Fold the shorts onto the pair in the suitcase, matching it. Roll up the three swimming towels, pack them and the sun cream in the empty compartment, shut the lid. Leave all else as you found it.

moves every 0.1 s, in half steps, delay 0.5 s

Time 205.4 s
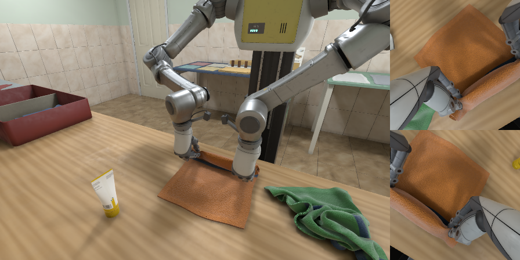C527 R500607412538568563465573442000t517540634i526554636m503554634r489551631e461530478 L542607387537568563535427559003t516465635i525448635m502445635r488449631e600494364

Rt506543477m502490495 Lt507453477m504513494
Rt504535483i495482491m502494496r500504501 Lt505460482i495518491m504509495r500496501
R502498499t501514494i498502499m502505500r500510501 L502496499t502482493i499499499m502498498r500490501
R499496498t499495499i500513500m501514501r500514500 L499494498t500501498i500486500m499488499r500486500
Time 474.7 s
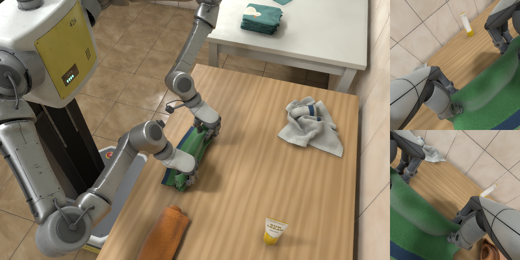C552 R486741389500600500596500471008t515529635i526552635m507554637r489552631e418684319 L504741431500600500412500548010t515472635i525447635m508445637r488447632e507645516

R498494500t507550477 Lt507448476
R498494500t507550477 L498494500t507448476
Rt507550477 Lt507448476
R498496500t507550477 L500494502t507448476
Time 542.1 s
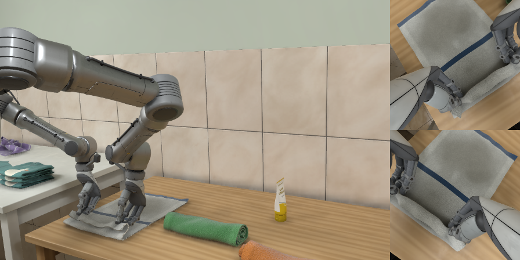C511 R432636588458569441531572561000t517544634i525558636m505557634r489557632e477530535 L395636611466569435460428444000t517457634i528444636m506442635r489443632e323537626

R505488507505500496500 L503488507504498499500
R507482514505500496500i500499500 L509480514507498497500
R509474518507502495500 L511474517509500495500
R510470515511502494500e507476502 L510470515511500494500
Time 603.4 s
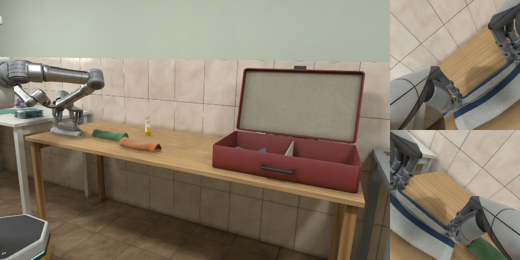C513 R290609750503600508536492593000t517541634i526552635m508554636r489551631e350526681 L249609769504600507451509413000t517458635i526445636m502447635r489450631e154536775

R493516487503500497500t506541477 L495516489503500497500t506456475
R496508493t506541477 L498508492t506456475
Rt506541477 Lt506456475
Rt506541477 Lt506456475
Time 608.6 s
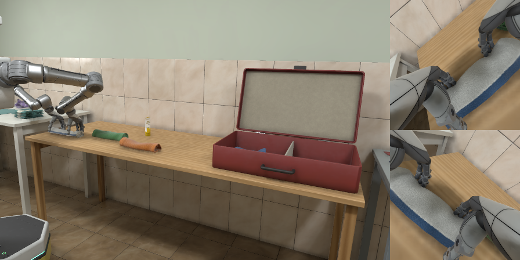C513 R286625746492598482531520593090t510497634i525604636m506604635r489605631e348531684 L248625764491598482448480417091t510503634i525396636m507395635r488395631e157541774

Rt501504500m500495500r500494500 Lt501496500i500507501m500505500r500505500
Rt501504500i500494500m500495500r500494500 Lt501494500i500507500m500505500r500505500
Rt501504500i500496500m500495500r500494500 Lt501494500i500506500m500505500r500505500
Rt501504500i500496500m500495500r500494500 Lt501495500i500505500m500505500r500505500
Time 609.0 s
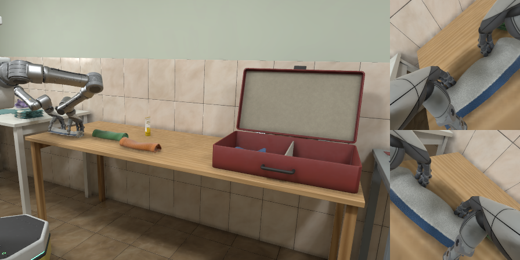C513 R286626746492598482531519593091t510497634i524604635m506604635r489605631e348532684 L248626764491598482448480417091t510503634i525395635m507396635r488395631e157541774

Rt501504500i500494500m500495500r500494500 Lt501495500i500507500m500505500r500505500
Rt501504500m500495500r500494500 Lt501494500m500505500r500505500
Rt501504500i500495500m500495500r500495500 Li500506500m500505500r500505500
Rt501504500i500494500m500495500r500495500 Lt501495500i500506500m500505500r500505500
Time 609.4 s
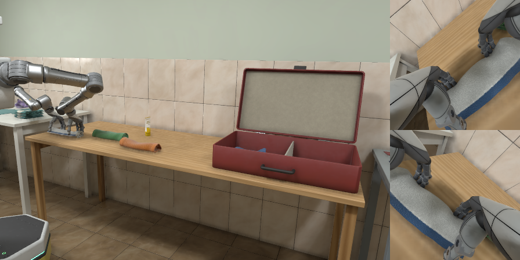C513 R286626746492598482531519593081t511502634i524599635m506599635r489599631e348532684 L248626764491598482448480417081t511498634i525402635m507401635r488401631e157541774

Rt501504500m500495500r500495500 Lt501495500i499506500m500505500r500505500
Rt501505500i500495500m500495500r500495500 Lt501495500i499506500m500505500r500505500
Rt501505500i500495500m500495500r500495500 Lt501495500i500505500m500505500r500505500
Rt501505500i500495500m500495500r500495500 Lt501496500i500505500m500504500r500505500
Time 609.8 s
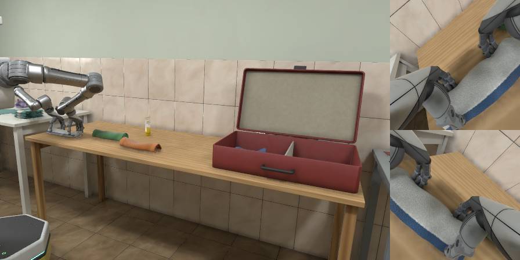C513 R286626746491598482531520593070t511507634i525593635m507593635r489591631e348532684 L248626764491598482448480417068t512491634i525408635m507407635r489407631e157541774

Rt501505500i500495500m500495500r500495500 Lt501496500i500505500m500504500r500505500
Rt501505500i500495500m500495500r500495500 Lt501496500i500505500m500504500r500505500
Rt501505500i500495500m500496500r500495500 Li500505500m500504500r500505500
Ri500495500m500495500r500495500 Lt501496500i500505500m500504500r500505500
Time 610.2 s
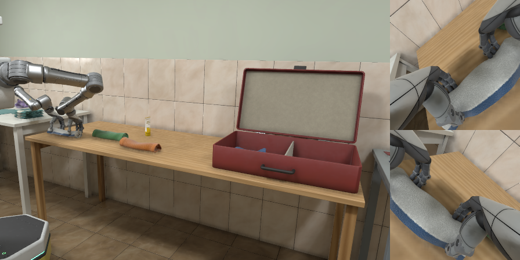C513 R286626746491598482531520593061t512511634i525588635m507588635r489586631e348532684 L248626764491598482448480417057t513487634i525414635m507412635r489412631e157541774

Rt501505500i500495500m500495500r500495500 Lt501496500i500505500m500504500r500505500
Ri500495500m500495500r500495500 Li500505500m500504500r500505500
Rt501505500i500495500m500495500r500495500 Lt501496500i500505500m500504500r500505500
Rt501505500i500495500m500495500r500495500 Lt501496500i500505500m500504500r500505500
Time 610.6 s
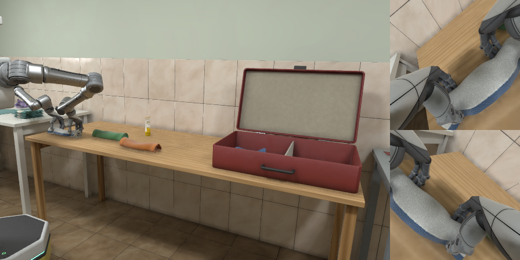C513 R286626746491598482531520593050t513516634i525583635m507582635r489580631e348532684 L248626764491598482448480417049t513483634i525419635m507417635r489418631e157541774

Rt501505500i500495500m500495500r500495500 Lt501495500i500506500m500504500r500505500
Rt501505500i500494500m500495500r500495500 Lt501495500i500506499m500504500r500505500
Rt501505500i500494500m500495500r500495500 Lt501495500i500506499m500504500r500506500
Rt501506500i499494500m500494500r500494500 Lt501495500i499506499m500504500r500506500
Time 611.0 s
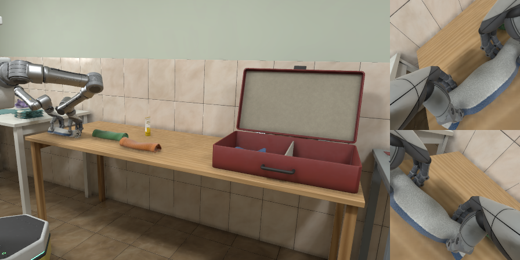C513 R286626746491598481531520593041t513520634i525577635m507576635r489574631e348532684 L248626764491598482448480417041t513481634i525424635m507423635r489425631e157541774

Rt501506500i499493500m500494500r500494500 Lt501494500i499505500m500504500r500506500
Rt501507500i500493500m500494500r500494500 Lt501494500i499505500m500505500r500506500
Rt500502499i500492499m500493499r500493499 Lt501493500i500506500m500505500r500506500
Ri500491499m500493499r500493499 Lt500498500i500507500m500505500r500507499
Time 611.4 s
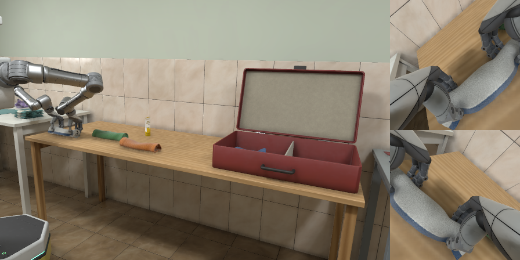C513 R286626746491598481531520593033t514522634i525572636m507571636r489568632e348532684 L248626764491598482448480417034t514478634i525429635m507427635r489431632e157541774

Ri499491499m500492499r500493499 Li500508499m500506499r500507499
Rt501504500i499492499m500493499r500494499 Li499509499m500506499r500507499
Rt501504500i499492499m500493499r500494499 Li499509499m500506500r500506499
Ri500492499m500492499r500494499 Li499508499m500505500r500506499
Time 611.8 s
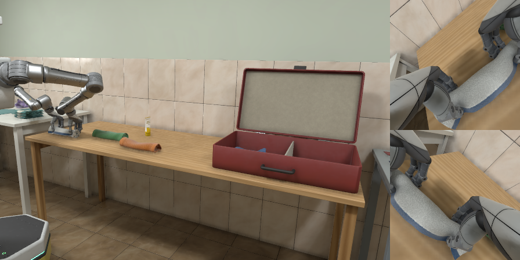C513 R286626746491598482531520593025t514525635i525566637m507566637r489563632e348532684 L248626764491598482448480417028t514476635i525432636m507431635r489437632e157541774

Ri500492498 Li500503499m500506500
Rt502511499i499494498m499496498 Lm500507499
Rt503530494i496487495m499492496 Lm499507499
Rt506545486i494480491m499488493 Lm499507499
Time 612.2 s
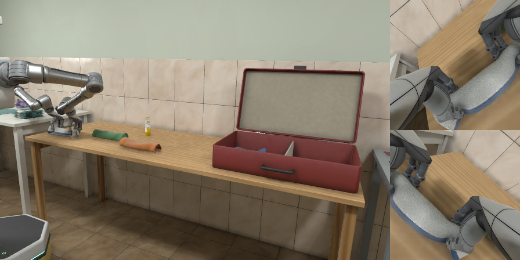C513 R286626746491598481531520593023t514521634i525560636m507560636r489557632e348532684 L248626764491598482448480417026t514479635i526437636m507436635r489442632e157541774

Rt507552479i493475486m499485491 Lt502487498i499505498m499503498
Rt507550479i493474486m498485491r500492496 Lt504469493i497514495m500507496
Rt506548479m498484491 Lt506455485i495522490m499512493
Rt506547480 Lt507450479i494526487m499515492
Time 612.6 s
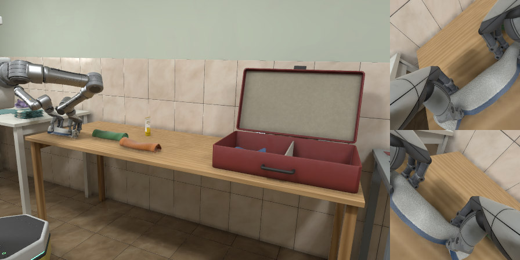C513 R285626746491598481531520593020t513519635i526554636m507556637r489554632e347532684 L248626764491598482448480417024t513481635i526440637m507442636r489446632e157541774

Rt506548480m500483492 Lt506453480r500508496
Rt506548480 Lt506453480m499516492r500508496
Rt506549479 Lt506453479i493525488
Rt507549479m498483491 Lt506453479i493526488m498517492
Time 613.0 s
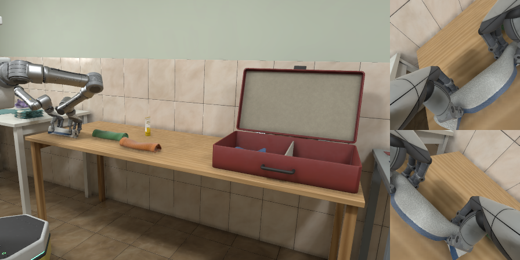C513 R285626746491598481531520593012t515526634i525554636m504555636r489554632e347532684 L248626763491598482448480417017t514475635i525442636m507443636r489446632e157541774

Rt507549479 Lt506452478i493527487m499518491
Rt507549479 Lt507451478m499518491
Rt507549479 Lt507450478i492526486m498518491
Rt507549479i492473486 Lt507450478i492527486
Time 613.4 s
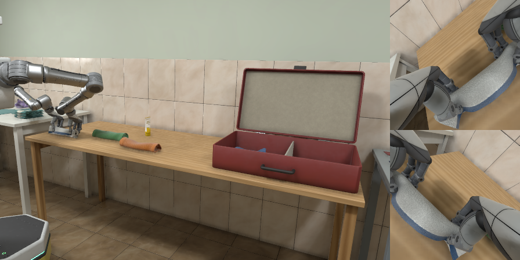C513 R285626746491598481531521593012t515526634i525554636m507555637r488554632e347532684 L248626763491598482448480417013t515472634i526444636m506443636r488446632e157541774

Rt507549479 Lt507450478
R501498498t507549479 L498500499t507450477
R501496498t507549479 L498498499t507449477
Rt507549479 Lt507448477
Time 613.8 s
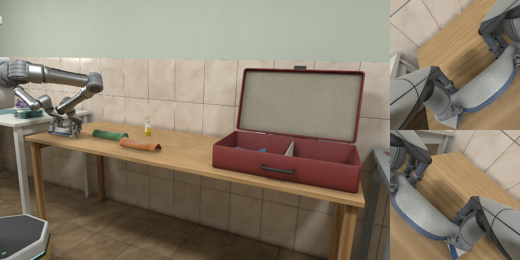C513 R285626746491598481531520593012t515527634i525555636m506555637r488554632e347532684 L248626764491598482448480417012t515473635i525445636m508444637r488447632e157541774

R500496498t507549478 L498496499t507448477
R500494498t507549478 Lt507448477
R501494498t507549479 L498496500t507448477
R501494498t507549479 L498496500t507449477
Rt507549479 L498494499t507449476
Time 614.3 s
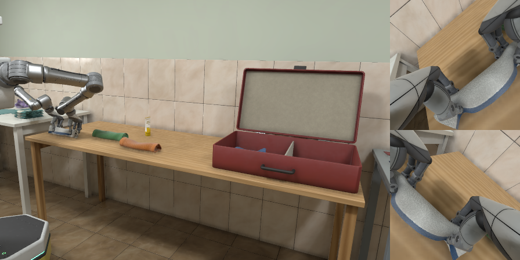C513 R285626746491598481531521593012t515526634i526554636m506555637r488554632e348531684 L248625764491598482448480417012t515473635i526446636m508444637r488447632e157541774

R500494498t507549478e499490504 Lt507448476
Rt507549478 L498496500t507448476
R500494498t507549478 L498494500t507448476
R501494498t507549478 Lt507449476
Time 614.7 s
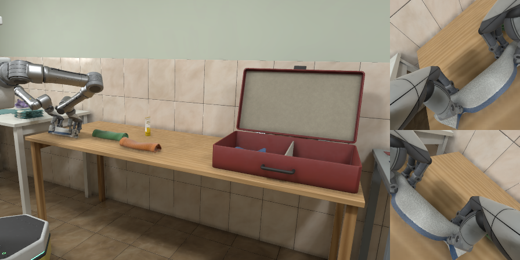C513 R285625746491598481531520593012t515526634i526554636m506555637r488554632e348531684 L248625764491598482448480417012t515473635i526446636m508444637r488447632e157540774

Rt507549478 L498494499t507449476
R501496498t507549479 L498494499t507449476
R500494498t507549479 L498494500t507448476
Rt507549478 L498494500t507448476
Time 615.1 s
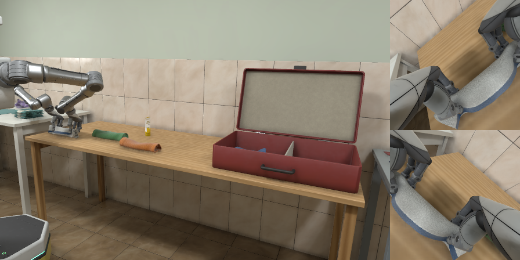C513 R285624746491598481531520593012t515526634i526554636m506555637r488554632e348530685 L248624763491598482448479417012t515473635i526446636m508444637r488447632e157540774

R501494498t507549478 L498494499t507449476
R501494498t507549478 L498494499t507449476
R502494500t507549478 Lt507449476
R502494500t507549478 L500494500t507448476
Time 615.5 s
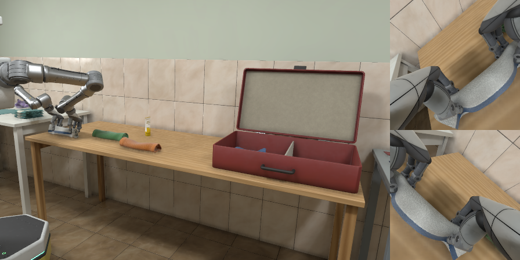C513 R285624746491598481531520593012t515526634i526554636m506555637r488554632e348529685 L248623764491598482448480417012t515473635i526446636m508444637r488447632e157540774

R502494500t507549478 L500494500t507448476
R501494498t507549478 L498494499t507449476
Rt507549478 L498494499t507449476
Rt507549478 Lt507449476
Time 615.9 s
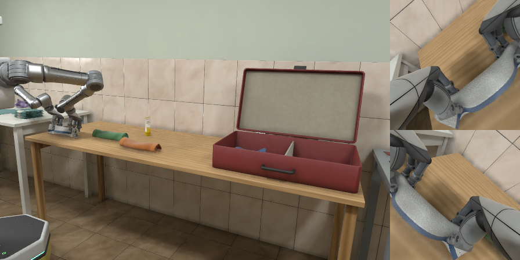C513 R285623745491598481531521593012t515526634i526554636m506555637r488554632e348529684 L248623764491598482448480417012t515473635i526446636m508444637r488447632e157539775

Rt507549478 Lt507448476
Rt507549478 Lt507448476
Rt507549478 Lt507449476
R502488500t507549478 L498490500t507449476e505486503
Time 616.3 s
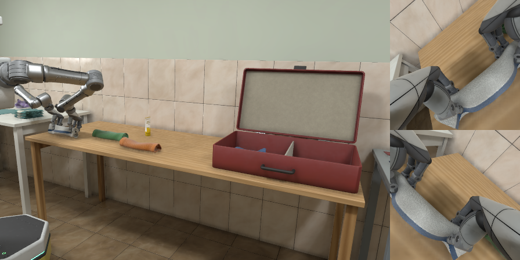C513 R285622746491598481531521593012t515526634i526554636m506555637r488554632e348528684 L248622764491598482448479417012t515473635i526446636m508444637r488447632e157539775

R502476500502500500500t507549478 L498478500502500500500t507449476
R502462500504500499500t507549478 L500462500t507448476
R502450500503500497500t507549478 L500448500504502499500t507449476
R504438501505500497500t507549478e504456499 L502436501505502497500t507449476
R507426502507500496500t507549478 L505428505507500496500t507449477
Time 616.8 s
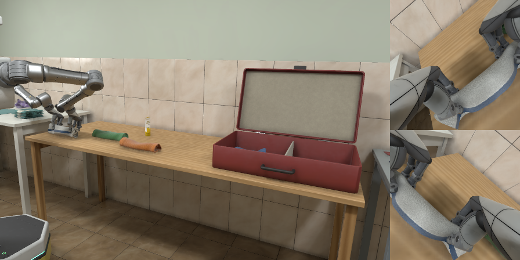C513 R285622746491598481531521593012t515526634i526554636m506555637r488554632e348528684 L248622764491598481448479417012t515473635i526446636m508444637r488447632e157539775

R517422502507500496500t507549478 L516420504509500496500t507449477
R529422501509500496500t507549478 L525422502509500496500t507449477e524450506
R539424500509500496500t507549479 L539424500509502496500t507449477e536454505
R549428498509500496500t507549479 L547428498510502498500t507449477e544464503
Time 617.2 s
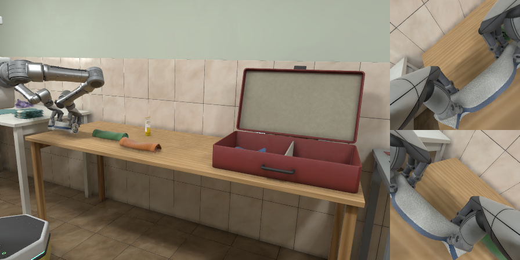C513 R286615746492598483531519593012t515526634i526554636m506555637r488554632e349523684 L248614764491598483448481417012t515472635i526446636m508444637r488447632e157533776

R553432497511500495500t507549479 L551432497511500495500t507449477e548466502
R555438498511500493500t507549479 L553438499511500495500t507449477
R558442500511500493500t507549479 L555444498511500495500t507449477
R560450499511500495500t507549479e515470447 L560448499513500493500t507450477m497519489
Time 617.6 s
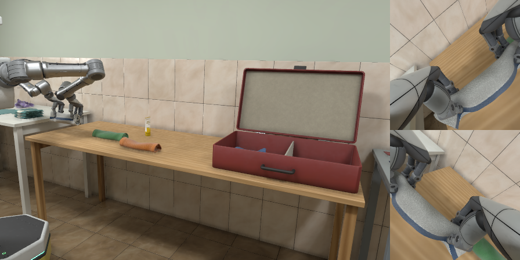C513 R290597747495599490531511594012t515527634i526554636m506555637r488555632e352512679 L253596765495599490447489416011t515472635i526446636m508443638r488446632e158524777

R557458498511500495500t507548479 L558458500511502493500t507450477
R551466497511500495500t507548479 L551468499509502496500t507450477
R541476498507500496500t507548479 L541476498509500496500t507450477
R531484498505500497500t507548479 L529484499507500496500t507450477
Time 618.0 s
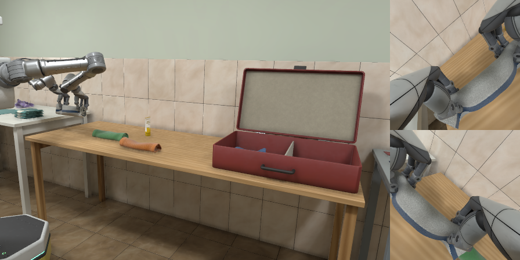C513 R303582748499600497532503595012t515527634i526555636m506556638r488555632e357502668 L265582766498600497447496415011t515471635i526445636m508443638r488446632e168516777

R516490500t507548479 L515490500t507450477
Rt507548479 Lt507450477
Rt507548479 Lt507450477
Rt507548479 L496500499t507450477
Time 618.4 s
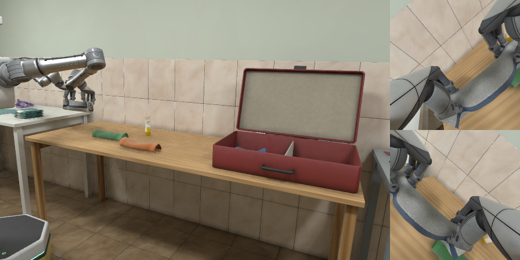C513 R315574748502600504531495595012t515528634i526555636m506556638r488555632e360497656 L277574766501600504447504416011t515471635i526445636m508443638r488446632e179512776

Rt507548479 Lt507450477
Rt507548479 Lt507450477 B500499500
Rt507548479 Lt507450477 B500496500
Rt507548479 Lt507450477 B500490500
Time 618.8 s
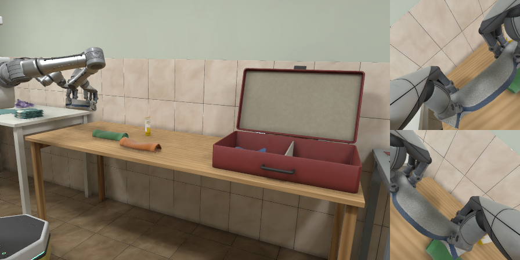C513 R319573748503600506531494595012t515528634i526555636m506556638r488555632e361496652 L281572766502600506447506416011t515471635i527444636m508443638r488446632e184511775

Rt507548479 Lt507450477 B500485501
Rt507548479 Lt507450477 B500479501
Rt507548479 Lt507450477 B500474500
Rt507548479 Lt507450477 B501469500
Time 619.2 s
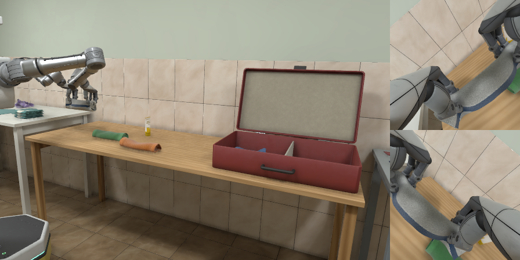C513 R319573748503600506531494595012t515528634i526555636m506556638r488555632e361496652 L281572766502600506447506416011t515471635i527444636m508443638r488446632e184511775

Rt507548479 Lt507450477 B501465500
Rt507548479 Lt507450477 B501460501
Rt507548479 Lt507450477 B500456501
Rt507548479 Lt507450477 B500452501
